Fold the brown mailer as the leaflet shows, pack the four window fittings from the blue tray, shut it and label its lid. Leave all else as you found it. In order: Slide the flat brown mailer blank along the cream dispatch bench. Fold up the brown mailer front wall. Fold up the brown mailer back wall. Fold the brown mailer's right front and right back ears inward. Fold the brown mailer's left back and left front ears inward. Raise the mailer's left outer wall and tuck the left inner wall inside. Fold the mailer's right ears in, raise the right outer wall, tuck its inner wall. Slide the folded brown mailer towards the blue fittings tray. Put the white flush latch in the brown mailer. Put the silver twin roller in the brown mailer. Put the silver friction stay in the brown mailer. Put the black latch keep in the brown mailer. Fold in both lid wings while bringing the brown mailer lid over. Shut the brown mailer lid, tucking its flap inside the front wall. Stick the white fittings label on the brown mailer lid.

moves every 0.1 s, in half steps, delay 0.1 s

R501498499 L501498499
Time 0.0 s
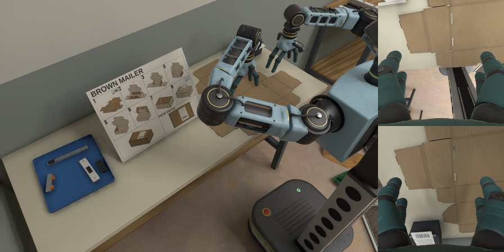C549 R597694510500600500415500447112t519434631i519566631m481566631r481434631e673650513 L544684458500600500585500553112t519566631i519434631m481434631r481566631e513641390

B495501502
B482502509
B466503516
B454504522
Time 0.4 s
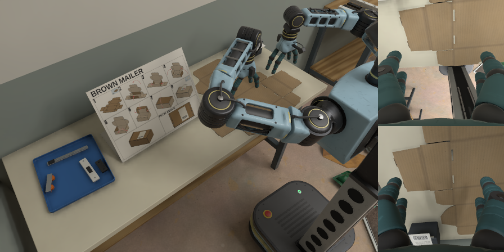C549 R597695504500600499417500445112t519434631i519566631m481566631r481434631e673650508 L545684451500600499583500555112t519566631i519434631m481434631r481566631e516641380

B451505523
B456505521
B469503515
R497508511 B486501507
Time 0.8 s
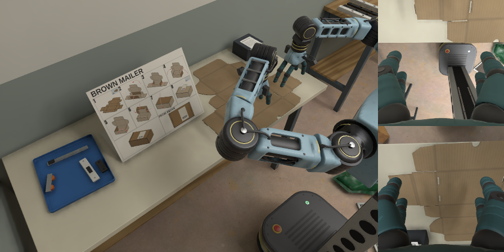C549 R600694482500600500420500440112t519434631i519566631m481566631r481434631e675650493 L551684426500600500580500560112t519566631i519434631m481434631r481566631e525641357

hold
hold
L501500501
hold
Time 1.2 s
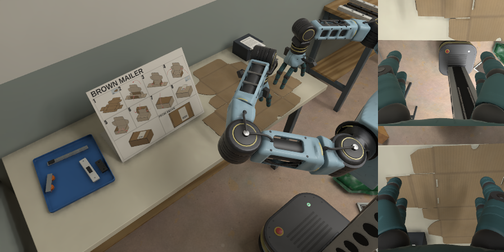C549 R599695484500600500420500440112t519434631i519566631m481566631r481434631e675650493 L550684428500600500580500560112t519566631i519434631m481434631r481566631e526641357

hold
hold
hold
hold
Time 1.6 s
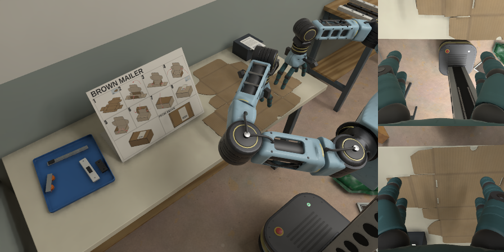C549 R600694483500600500420500440112t519434631i519566631m481566631r481434631e675650493 L551684427500600500580500560112t519566631i519434631m481434631r481566631e526641356

hold
hold
R504500507494510500500
R505504517489522500500
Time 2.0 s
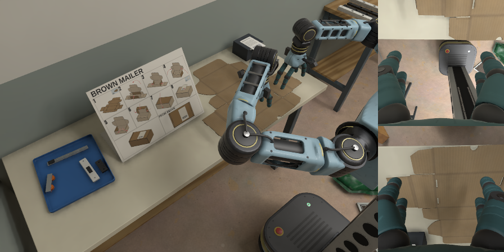C549 R600694483500600499420500441112t519434631i519566631m481566631r481434631e675650493 L551684427500600500580500560112t519566631i519434631m481434631r481566631e526641356

R507508529483532499500
R509510533480538499500
R510510534480542499500
R510510534479542498500
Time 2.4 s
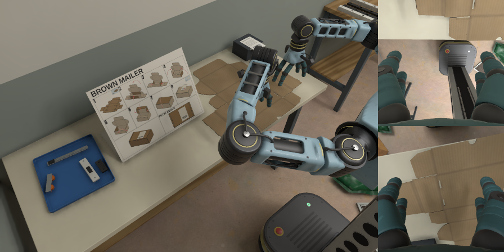C549 R601696488500599489409495458112t519434631i519566631m481566631r481434631e677652494 L551684428500600500580500560112t519566631i519434631m481434631r481566631e526641356

R510508534479542498500
R510508534477542499500
R510510534479542501500
R510510534480542499500
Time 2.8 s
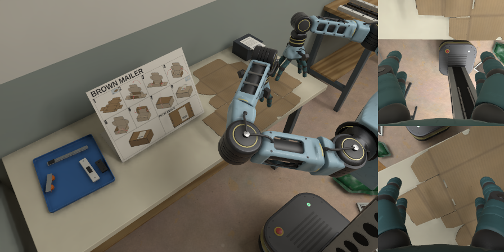C549 R602698494497597477402492482112t519434631i519566631m481566631r481434631e679655494 L551684428500600500580500560112t519566631i519434631m481434631r481566631e526641356

R510510534480542499500
R509510533479542498500
R510510534479542498500
R510510534477542499500e511506500
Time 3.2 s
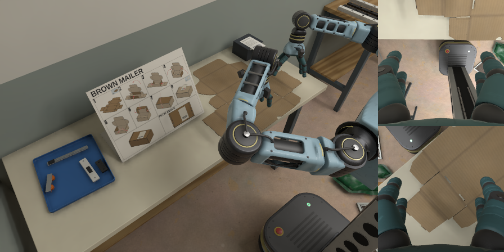C549 R603699499491594466401493507112t519434631i519566631m481566631r481434631e681657494 L551684428500600500580500560112t519566631i519434631m481434631r481566631e526641356

R510510534480542499500
R509510533480542499500
R509510533480542499500
R510510534479542501500
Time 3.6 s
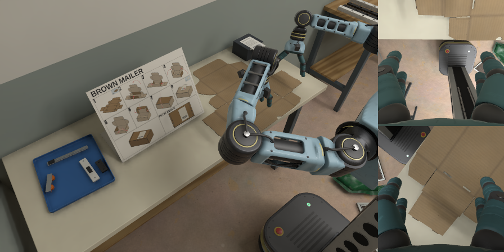C549 R604701506481589458406496534112t519434631i519566631m481566631r481434631e683658494 L551684428500600500580500560112t519566631i519434631m481434631r481566631e526641356

R510510534477542499500
R512510533477542499500
R510510532479542498500
R510510532480542499500
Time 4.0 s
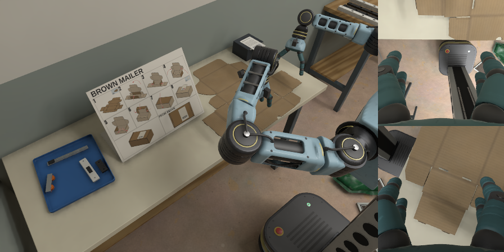C549 R605703511472584453415502553112t519434631i519566631m481566631r481434631e685661494 L551684428500600500580500560112t519566631i519434631m481434631r481566631e526641356

R510510532480542499500
R510510532480542499500
R509510530480540499500
R509508527483534499500
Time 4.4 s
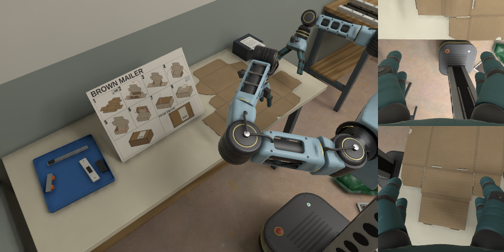C549 R606704516461578451430509571112t519434631i519566631m481566631r481434631e687663494 L551684428500600500580500560112t519566631i519434631m481434631r481566631e526641356

R508504517487524498500
hold
hold
hold
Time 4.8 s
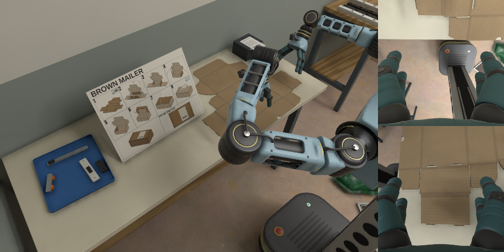C549 R607705519457576451438514577112t519434631i519566631m481566631r481434631e688664494 L551684428500600500580500560112t519566631i519434631m481434631r481566631e526641356

hold
hold
hold
R502498496
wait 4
L507502502502502496500
L522506509505504487500
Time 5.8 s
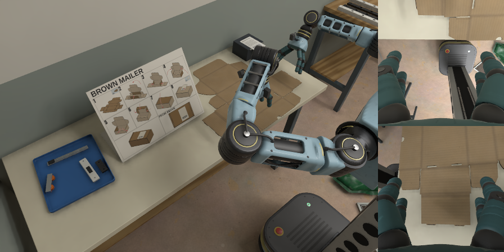C549 R607705518457576451438514577112t519434631i519566631m481566631r481434631e689664494 L551684428500600500580500560112t519566631i519434631m481434631r481566631e526641356

L545510521511510471500
L569510536517514454500
L593506550526516434500
L612492568537514419500
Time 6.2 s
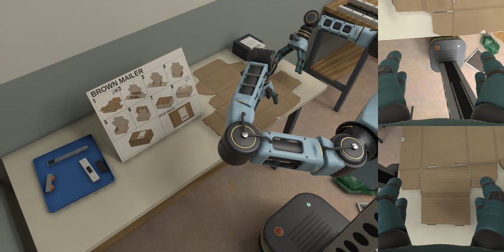C549 R607705518457576451438514577112t519434631i519566631m481566631r481434631e688664494 L561686433522597507581478554112t519566631i519434631m481434631r481566631e525644357

L620470582549508403500
L611442602559496393500e497562503
L581412619568478385500e499570499
L528392635571454382500e502578493
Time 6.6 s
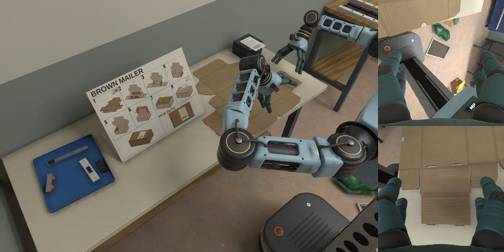C549 R607705518457576451438514577112t519434631i519566631m481566631r481434631e689664494 L581678449570565531554425538112t519566631i519434631m481434631r481566631e524654358

L456390647568426385500e505584485
L378408651556400390500e509586483
L315442642533380395500e512580483
L283476625508374394500e514574495
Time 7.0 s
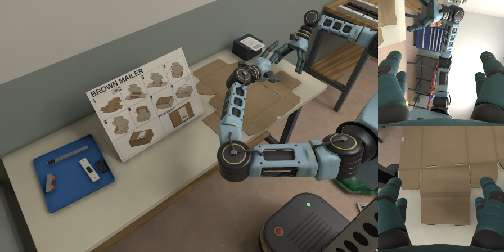C549 R607705518457576451438514577112t519434631i519566631m481566631r481434631e689664494 L564659478558496582475404513112t519566631i519434631m481434631r481566631e525666357

L284504603483378388500
L308534578465390380500
L340566551454402374500e516544537
L376600525446412375500e517540542
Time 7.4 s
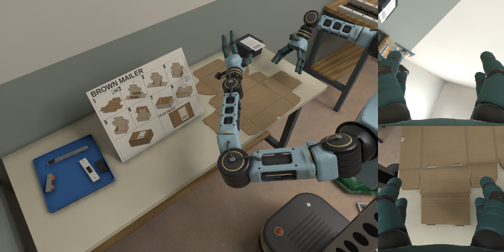C549 R607705518457576451438514577112t519434631i519566631m481566631r481434631e689664494 L531664491496496600418443494112t519566631i519434631m481434631r481566631e527674359

L414628501441424380500e517536542
L450642481438434389500e517532542
L483640464437444400500e517528539
L507628452438452413500e516524535
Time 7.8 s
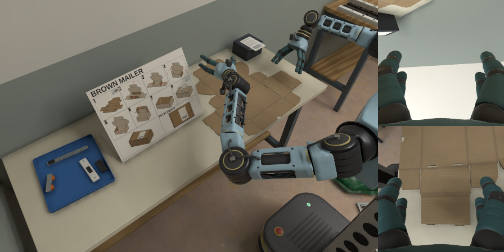C549 R607705518457576451438514577112t519434631i519566631m481566631r481434631e689664494 L522685489472535590404489474112t519566631i519434631m481434631r481566631e530680365

L525610447443462424500e514520530
L533590447450470437500e513516529
L536568453457478450500e512514524
L531546463467486465500
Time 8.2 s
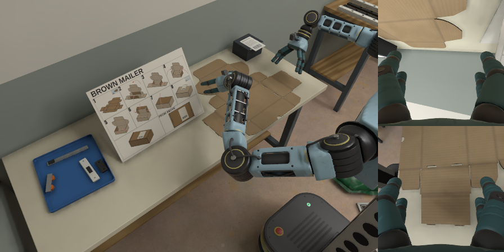C549 R607705518457576451438514577112t519434631i519566631m481566631r481434631e689664494 L526701481477568569411515456112t519566631i519434631m481434631r481566631e532683369

L521526475478492477500
L512512486
hold
hold
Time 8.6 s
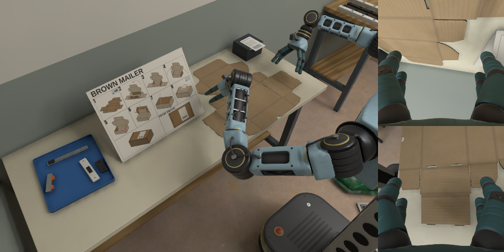C549 R607705518457576451438514577112t519434631i519566631m481566631r481434631e689664494 L529705478482576562415519451112t519566631i519434631m481434631r481566631e533684370

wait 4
L502498496
hold
hold
hold
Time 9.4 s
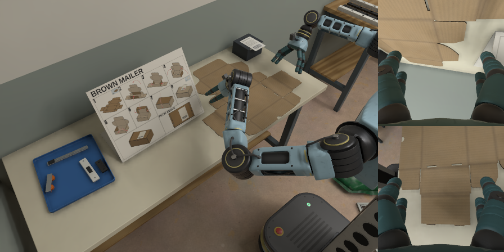C549 R607705518457576451438514577112t519434631i519566631m481566631r481434631e689664494 L529705478482576562415519451112t519566631i519434631m481434631r481566631e533684370

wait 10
Rt500498499i500503499m500503499r500497499
Rt500490495i500511495m500511495r500489495
Rt500480489i500520489m500520489r500480489
Rt500475484i500525484m500525484r500475484
Rt500480486i500520485m500520485r500480485
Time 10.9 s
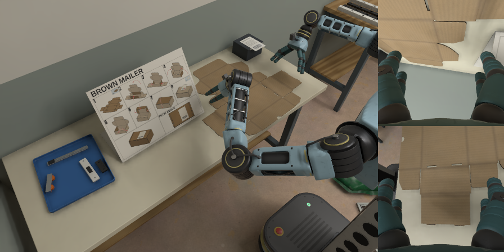C549 R607705518457576451438514577112t519416622i519582623m481582623r481418623e689664494 L529705478482576562415519451112t519566631i519434631m481434631r481566631e533684370

hold
hold
hold
R499500499t500501501i500499500m500499500r500501500 L500500497t500499500i500501500m500501500r500499500
R496510504t500514509i500487508m500487508r500513508 L494512500t500488500i500512500m500512500r500488500
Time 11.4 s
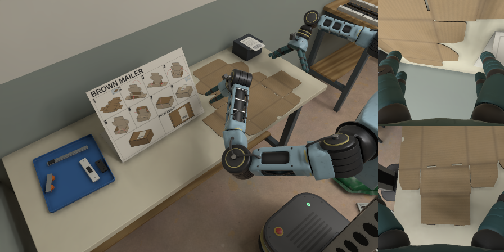C549 R607705518457576451438514577112t519405613i519594613m481594613r481406613e688664494 L529705478482576562415519451112t519566631i519434631m481434631r481566631e533684370

R491522511 L490528501
R487534512t500511506i500488507m500488507r500512507 L488540505500498500500t500489500i500511500m500511500r500489500
R484542509t500510506i500488507m500488507r500512507 L490546507t500494500i500507500m500507500r500493500
R486548502t500511507i500488507m500488507r500512507 L491548508t500491501i500514502m500514502r500486502
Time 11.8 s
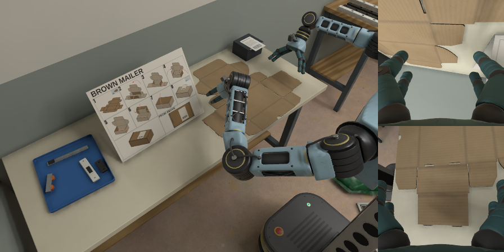C549 R606709520457576451438514577112t519419622i519581621m481581621r481419621e684666493 L527710478482577562415519451091t519554631i519446631m481446631r481554631e533685370

R487550498501500501500t500512508i500488508m500488508r500512508 L493548507t500496500i500503500m500503500r500497500
R490548498t500512506i500489507m500489507r500511507e477510496 L494544505t500497500i500504500m500504500r500496500
R493542498t500505503i500490504m500490504r500510504e477510496 L497536503t500484499i500524498m500524498r500476498
R496534501t500505501i500495502m500495502r500505502 L497532500t500501499i500499499m500499499r500501499
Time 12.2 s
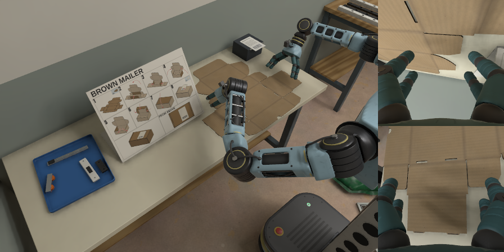C549 R603718521456576451438514577112t519434631i519567630m481567630r481433630e681668493 L526718480481577562415519450074t519545632i519456632m481456632r481545632e535688370

R499528499t500504502i500496502m500496502r500504502 L500526494r500504499
R508518488t500514503i500484505m500484505r500516505 L510516485
R519508474t500501500i500499500m500499500r500501500 L522506474
R533502456500502500500i500501499 L535504462
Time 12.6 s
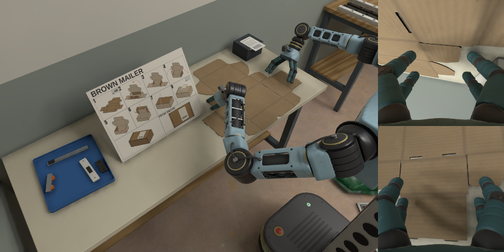C549 R603721520456576452438513577101t519442633i519559633m481561633r481441633e682670492 L526721479481576562415519451078t518547631i519453631m481453631r481547631e535689368

R543502444 L543504455499502499500
R548500437m500500499 L547504451
R549498435499502499500 L550504448
R549498435m500497501 L551504447500502497500t502501501
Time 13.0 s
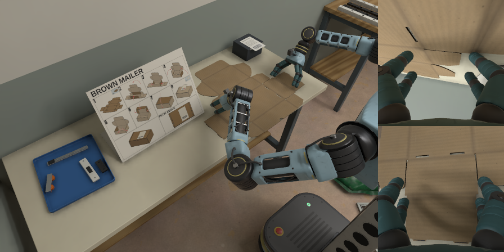C549 R610722512456576453439513578110t519437631i519563631m481566630r481437631e697670492 L533721472481576562414518451081t518549631i519452631m481452631r481548631e534689362

R549498435 L551504447
R549500435497502500500m500497501e570488484 L551504447
R548498437 L550504448
R545500442m500497501 L546504452500502497500t502499500
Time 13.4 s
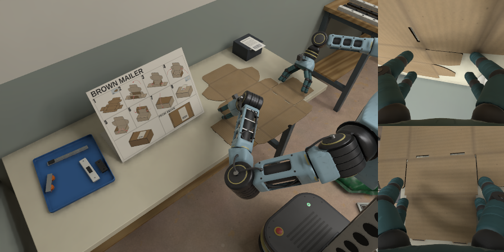C549 R618722502455576453440513579110t519437631i519563631m481565630r481436631e710669489 L541721464482576562414518452083t518551631i519452631m481452631r481548631e534690355

R537500449 L540504458t503498500
R524500467m500497501 L528506471
Lt502497500
L507506493t502497500
